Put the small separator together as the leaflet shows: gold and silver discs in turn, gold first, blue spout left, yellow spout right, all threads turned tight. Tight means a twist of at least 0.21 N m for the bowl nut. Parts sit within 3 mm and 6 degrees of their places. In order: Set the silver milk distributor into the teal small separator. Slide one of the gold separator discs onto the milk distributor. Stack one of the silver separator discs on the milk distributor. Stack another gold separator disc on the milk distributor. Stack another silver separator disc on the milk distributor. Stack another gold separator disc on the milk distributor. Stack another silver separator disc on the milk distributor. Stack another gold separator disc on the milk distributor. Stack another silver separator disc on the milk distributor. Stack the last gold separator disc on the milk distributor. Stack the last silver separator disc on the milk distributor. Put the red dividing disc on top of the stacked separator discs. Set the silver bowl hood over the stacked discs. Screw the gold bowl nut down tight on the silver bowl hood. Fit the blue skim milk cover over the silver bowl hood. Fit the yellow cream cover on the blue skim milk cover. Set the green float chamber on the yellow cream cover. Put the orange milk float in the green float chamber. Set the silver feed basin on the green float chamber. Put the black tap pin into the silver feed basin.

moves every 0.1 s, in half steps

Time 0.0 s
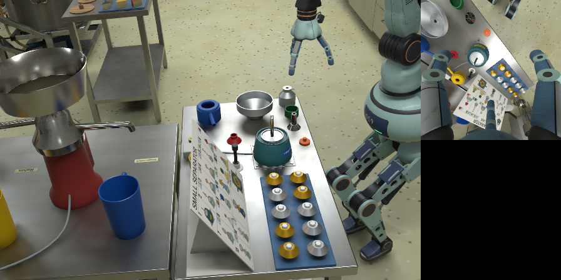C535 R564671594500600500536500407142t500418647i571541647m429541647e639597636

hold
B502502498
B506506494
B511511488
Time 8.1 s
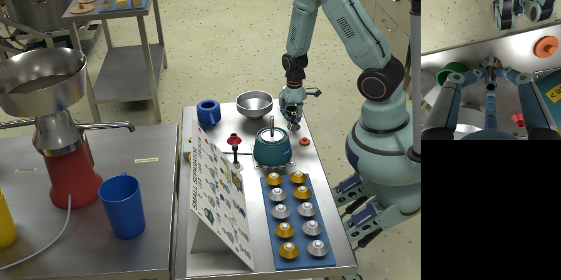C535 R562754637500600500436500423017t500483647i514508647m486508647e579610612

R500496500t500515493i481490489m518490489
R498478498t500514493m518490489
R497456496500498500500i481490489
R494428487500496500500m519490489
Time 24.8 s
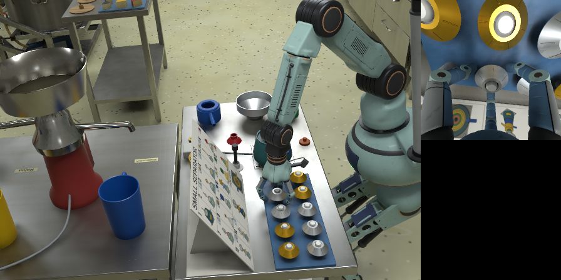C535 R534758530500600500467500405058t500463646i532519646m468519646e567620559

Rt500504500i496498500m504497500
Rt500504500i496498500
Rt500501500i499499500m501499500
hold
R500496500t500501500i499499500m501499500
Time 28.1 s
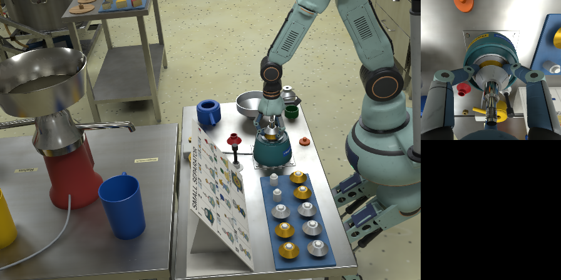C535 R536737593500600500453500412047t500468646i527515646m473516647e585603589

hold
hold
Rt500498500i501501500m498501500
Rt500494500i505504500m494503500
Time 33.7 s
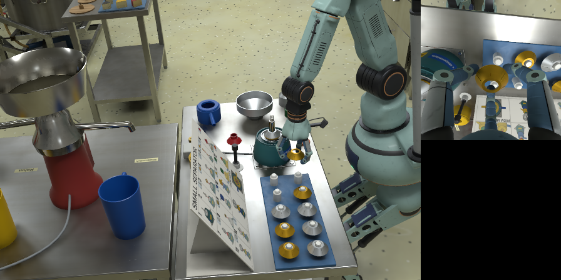C535 R551734555499600500460499408049t500467646i528516646m473516647e591601579

R474422565500504498500
R468432578502506498500
R463442585502506500500
R464448589502506500500
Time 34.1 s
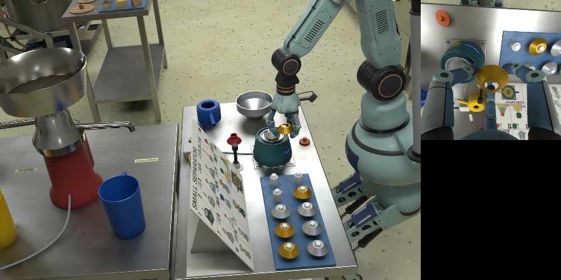C535 R545720572500600499457499410048t500467646i528516646m473516647e604596586

R464454591
R462460589502504500500
R468488576502504502500
R475522561502504502500
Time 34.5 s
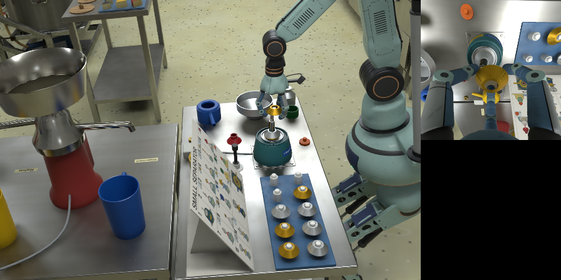C535 R538715590500600499454499411048t500467646i528516646m473516647e605596587

R486556537
R492576515502502500500
R499578504
R500568502
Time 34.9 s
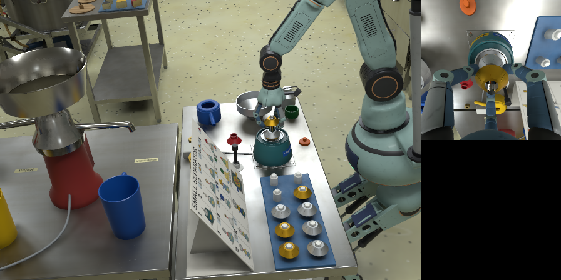C535 R536730593501600500453500412048t500467646i528516646m473516647e592600588

R500552500
R500538500
R500520500
hold
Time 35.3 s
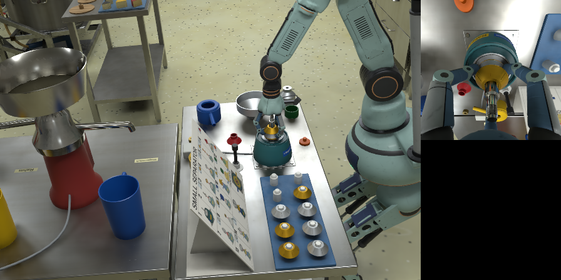C535 R536737593500600500453500412048t500467646i528516646m473516647e585603589

hold
hold
Rt500498500i501501500m498501500
Rt500495500i505503500m495503500
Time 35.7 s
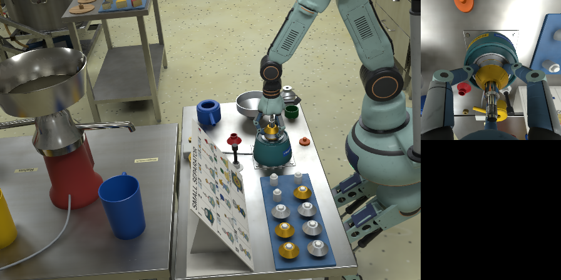C535 R536737593500600500453500412050t500466646i528516646m472516647e585603589

Rt500492500i507504500m492504500
Ri506504500m493504500
hold
hold
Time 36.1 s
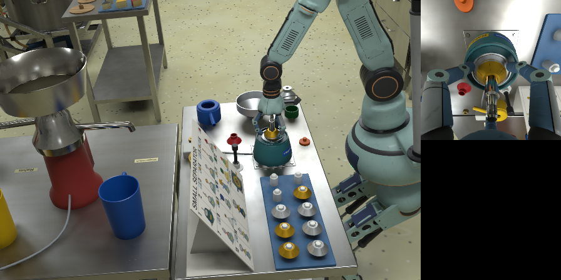C535 R536737593500600500453500412065t500459646i535520646m465520647e585603589

hold
R500496500
R500478500
R500454500
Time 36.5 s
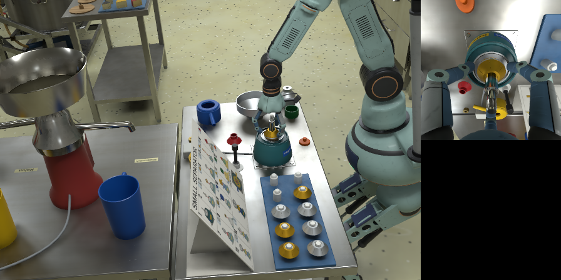C535 R536733593500600500453500412066t500459646i535520646m464520647e587602589

R501426494500498500500
R500406486500496500500
R498412464500494500500
R499430441500494500500
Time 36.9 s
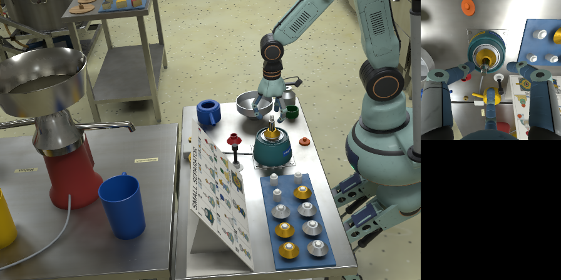C535 R536715587499600500456500410066t500459646i535520646m464520647e601597587

R497466417500494498500
R496502401500494498500
R496528399500494500500
R498540399498492500500
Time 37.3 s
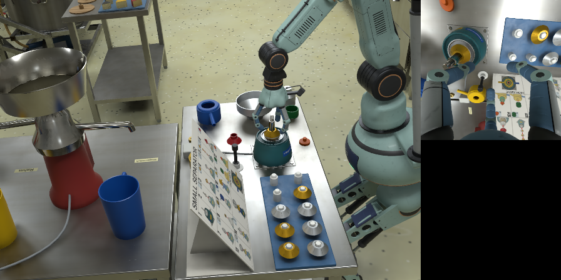C535 R535716567500600501460501408066t500459646i535520646m464520647e601597586

R500544399498492500500
R498546399498492500500
R498548399498494500500
R498548401498494500500
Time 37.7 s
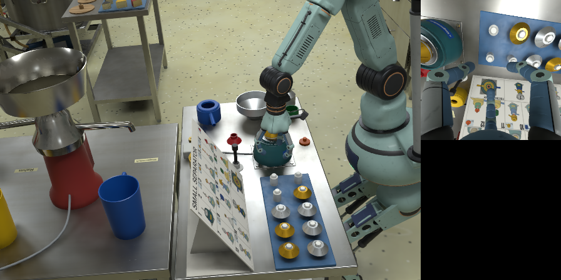C535 R535725545500600501465501406066t500459646i535520646m464521647e590601578

R498548401498492500500
R498546401498492498500
R496546401498494498500
R496548403498496500500
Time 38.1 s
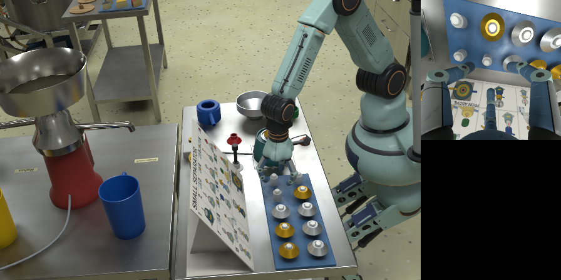C535 R535735524501600501470501405066t500459646i535520646m464521647e579609566

R498544411498496500500
R500540423498496500500
R500538451
R499532480
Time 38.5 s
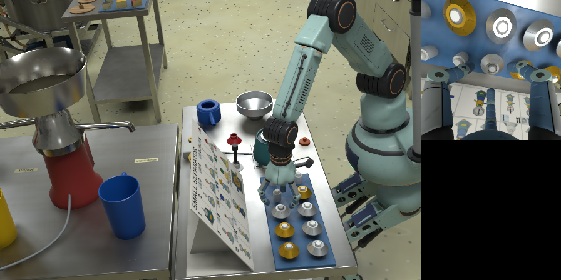C535 R535744510500600501472501404066t500459646i535520646m464521647e573617555

R499518496498498500500
hold
hold
hold
hold
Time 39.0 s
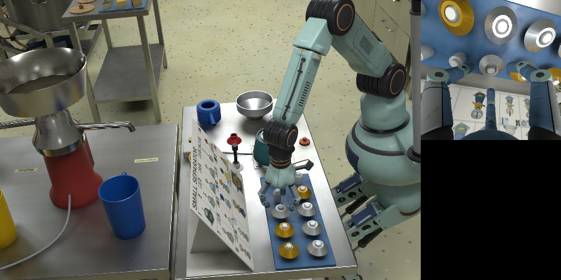C535 R535745510500600500473500404066t500459646i535520646m464521647e572618554

R500514500
R500530500
R500546500
R500552500
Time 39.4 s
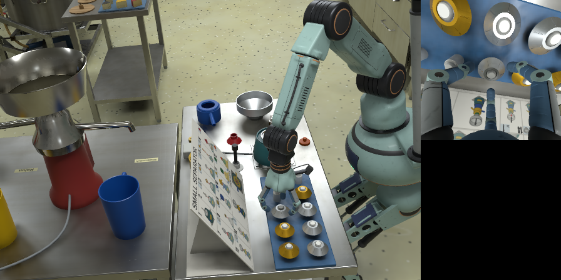C535 R535751510500600500473500404066t500459646i535520646m464521647e570621551

R500542500
R500528500
R500514500
hold
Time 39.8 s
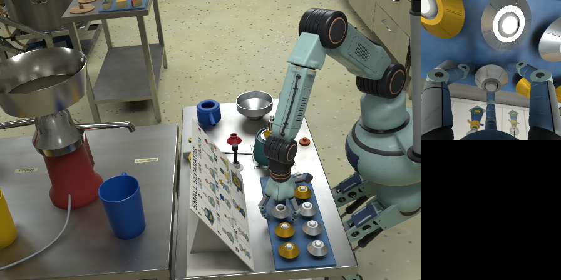C535 R535758510500600500473500404066t500459646i535520646m464521647e567625549

hold
Rt500504500i496498500m504497500
hold
Rt500505500i496498500m504498500
Rt500505500i496497500m505498500
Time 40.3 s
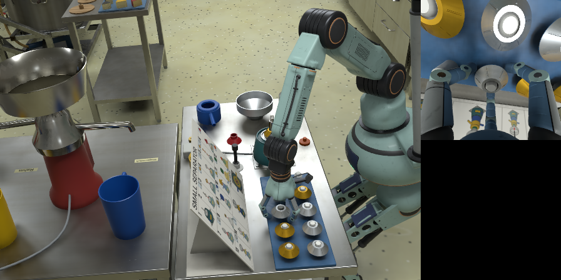C535 R535758510500600500473500404057t500464646i531519646m468518647e567625549

Rm504498500
Rt500501500i499499500m502499500
Rt500502500i498499500m502499500
Rt500501500i499500500
R500496500t500499500i500500501m501500500
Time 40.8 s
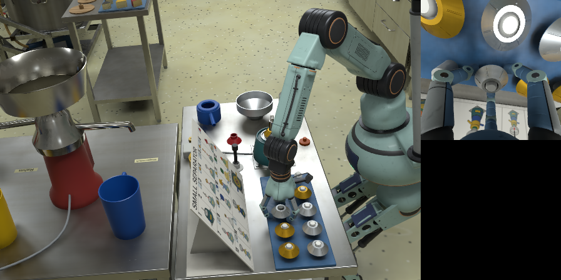C535 R535758510500600500473500404050t500467646i529517646m472516647e567625549

R500476500t500501500i499499500m502499500
R499454506500502500500i499500500m500499500
R501434530t500501500i498499500m501499500
R501426559500504500500
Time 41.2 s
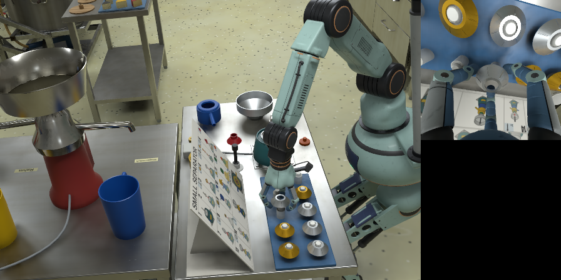C535 R535747514500600500472500404048t500468646i528516647m473516647e571619554

R501434581500506500500
R503448595500506500500
R502454601502506500500t500501500
R502454601502506500500
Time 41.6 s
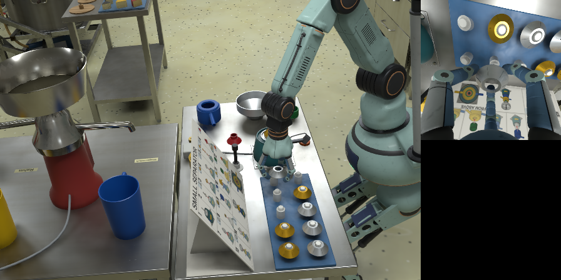C535 R535735535500600500467500406047t500468646i527516647m473516647e579608568

R502454601502508500500
R502456599502508500500
R503454603502508500500
R503454603502508498500
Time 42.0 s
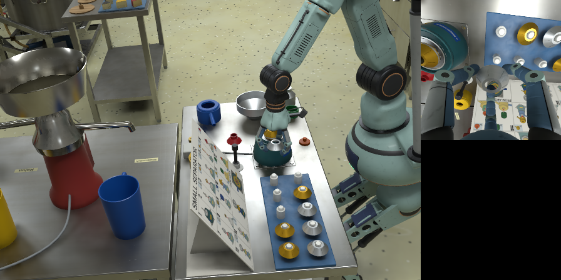C535 R536725557500600499462499408047t500468646i527516647m473516647e590601580

R502454601502508498500
R500454599502508500500
R500456599502508500500
R502460599502506500500
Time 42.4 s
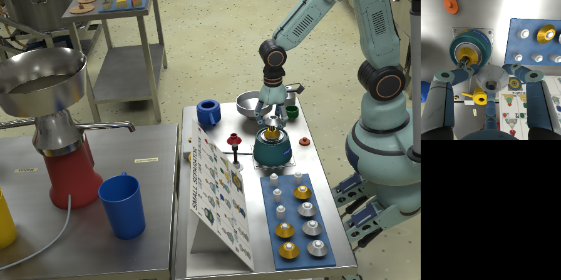C535 R536715579500600499456499410047t500468646i527516647m473516647e601597586

R501480591502504500500
R500510575502504500500
R500548549502504500500
R500576524502504500500
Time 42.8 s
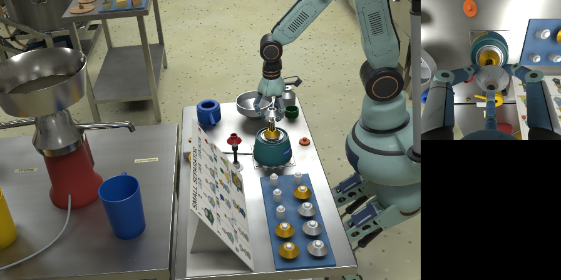C535 R536720592500600499454499411047t500468646i527516647m473515647e600597588

R499580508
R500570502
R500554500
R500538500
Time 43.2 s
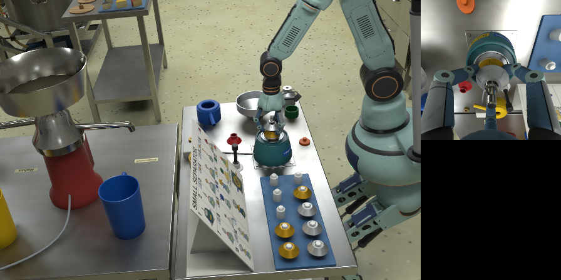C535 R536734593500600500453500412047t500468646i527516647m473515647e588601589

R500520500
R500506500
Ri499499500m501499500
hold
hold
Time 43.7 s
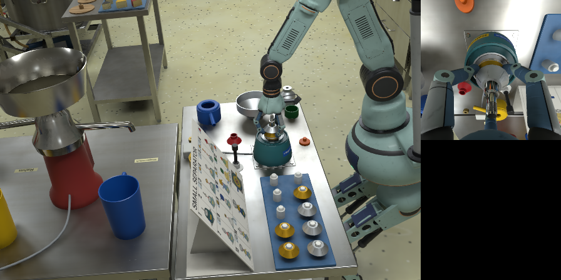C535 R536736593500600500453500412046t500468646i527515647m473515647e586602589

hold
hold
Rt500498500i502501500m499501500
Rt500494500i506503500m495504500
Rt500491500i508505500m492505500
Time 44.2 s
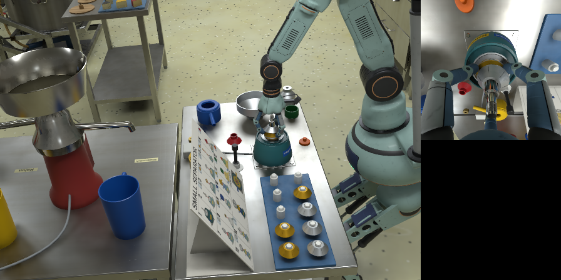C535 R536736593500600500453500412053t500465646i530517647m471517647e586602589

hold
Rm495503500
hold
hold
R500496500
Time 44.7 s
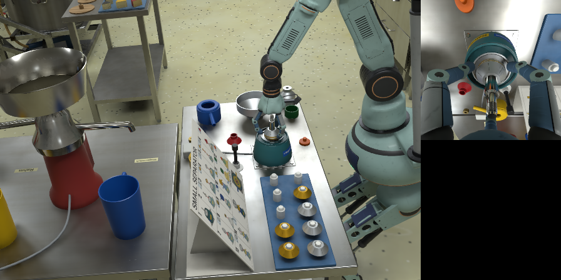C535 R536736593500600500453500412065t500459646i535520647m465520647e586602589

R500478498
R501456494
R508438472500498500500
R516434449500496500500
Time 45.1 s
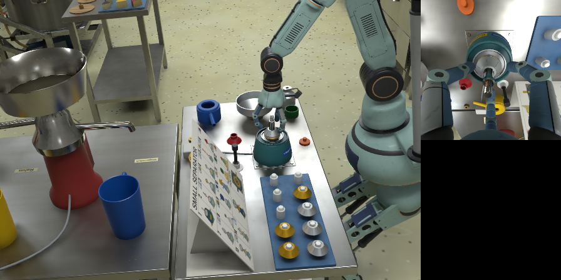C535 R537727590500600500454500411066t500459646i535520647m465520647e594599588

R522454425500494500500
R527480406500494498500
R528500400500494498500
R528506396498494500500
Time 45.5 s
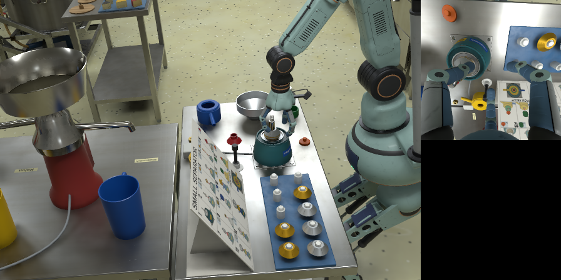C535 R542721572500600501457501410066t500459646i535520647m465520647e602597586

R530508396498492500500
R530508396498492498500
R528512396498494498500
R528520398498494498500
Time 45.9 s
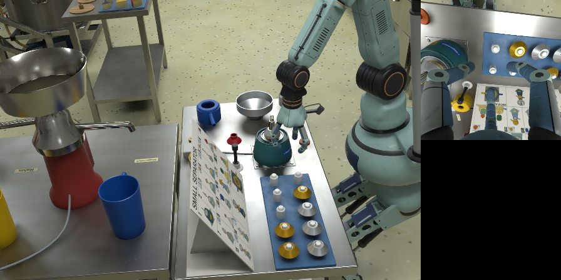C535 R549723549500600501462501407066t500459646i535520647m465521647e599598582

R527538406498494500500
R523558419498494500500
R517578441498494498500
R510586462
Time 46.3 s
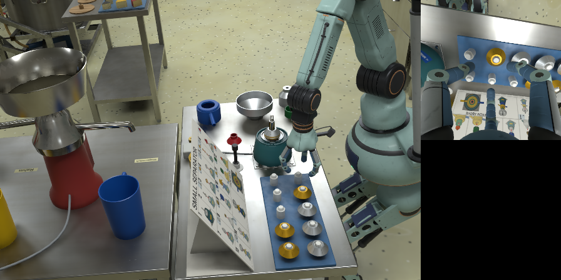C535 R554734532500600501466501406066t500459646i535520647m465521647e589603571

R505570483498498500500
R501546496498498500500
R500522500
hold
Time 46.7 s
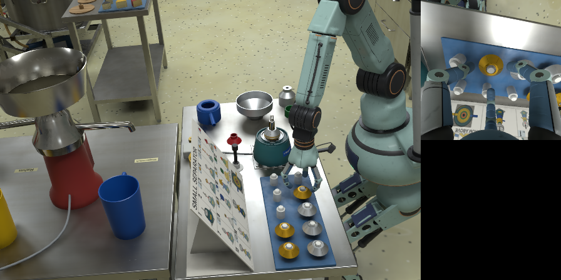C535 R554745530500600500468501405066t500459646i535520647m465521647e582608564

hold
hold
hold
R500514502
R500530502
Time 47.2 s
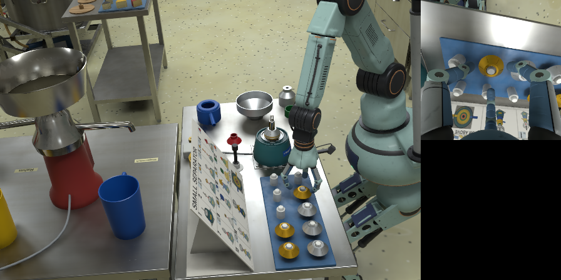C535 R554747530500600500467500405066t500459646i535520647m465521647e581608564

R500546500
R502552500
R502544500
R500528500
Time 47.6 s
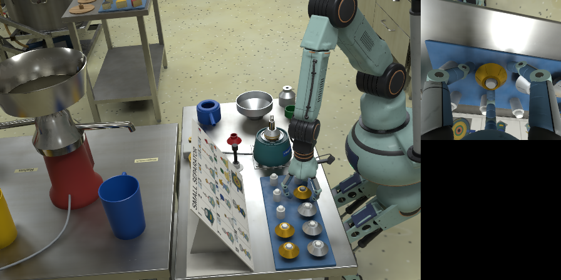C535 R554757530500600500468500405066t500459646i535520647m465521647e575614559

R500512500
hold
hold
Rt500505500i495497500m504497500
hold
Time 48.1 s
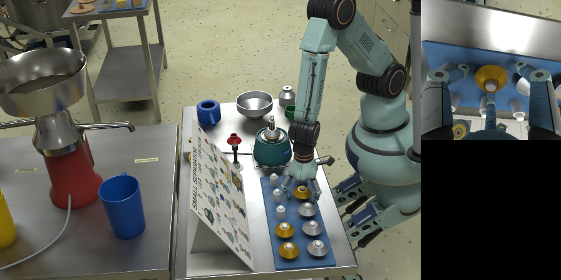C535 R554758530500600500467500405064t500460646i535520647m465520647e574615558

Rm504497500
Rt500505500i496498500m505498500
Rt500501500i498499499m502499499
Rt500501500i498499499
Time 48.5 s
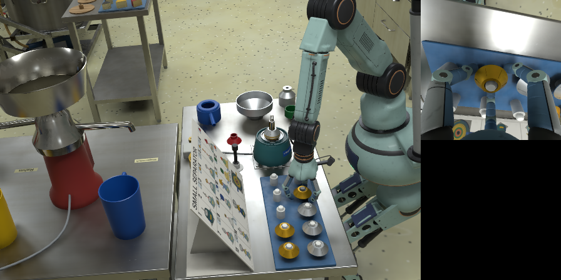C535 R554758530500600500468500405052t500466646i528517646m471517646e574615558

Rt500501500i498499500m502499500
Rt500501500i499499500
Rm501499500
Rt500501500i499499500
R500488500m501500500
R500468502m501500500
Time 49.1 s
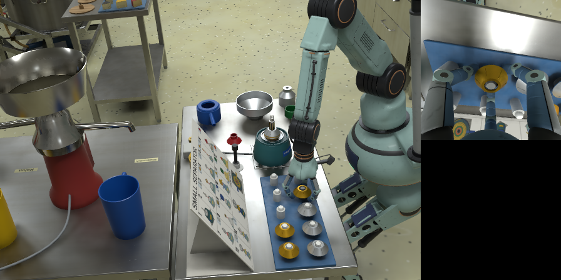C535 R554756530500600500468500405049t500467646i527516646m472516646e574614558

R498442511500502500500i501501500m500500501
R494416523
R487410543500504500500
R480422564500506500500
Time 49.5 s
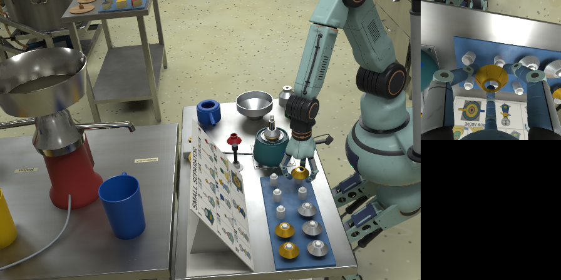C535 R552738537500600500465500406050t500467646i528517646m472516647e585605570

R477436581500506500500
R474446589502506500500
R474452591502506500500
R473454594502506500500
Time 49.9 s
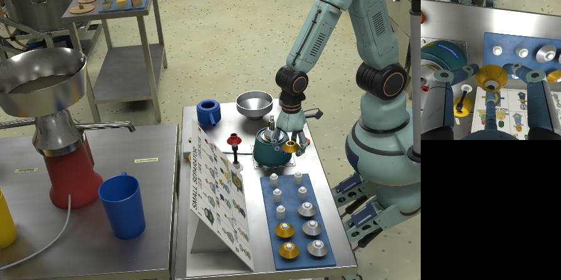C535 R547727556500600499461499408050t500467646i528517646m472516647e596599582

R473454596502508500500
R471454594502508500500
R471454594502506500500
R473456596502506500500
